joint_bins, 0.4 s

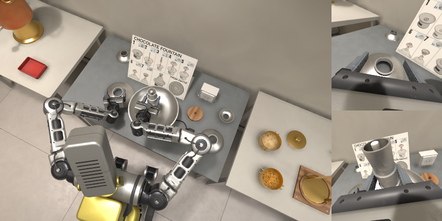R joints 112 27 -95 123 40 -94 -82, 499 -64 286, 94 -5 -34, -5 -100 0, 52. L joints 103 35 -126 116 20 -86 -60, 551 203 100, 87 31 -37, 33 -94 0, 98. Torso joints 224. Base. Camera 81 -235 1263, 35 9 -93, 27 -96 1

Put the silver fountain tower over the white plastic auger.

127 128 122 130 124 129 133 96 128 128 128 128 128 128 128 227 129 128 128 128
